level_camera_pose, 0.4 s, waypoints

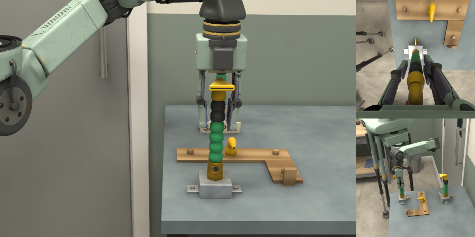R 75 299 783, 0 100 0, 100 0 2, 38. Base. Camera 1291, 0 36 93, 100 -1 0
R519575446500600500600500502038 B500500500

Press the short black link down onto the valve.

R519577446500600500600500502038
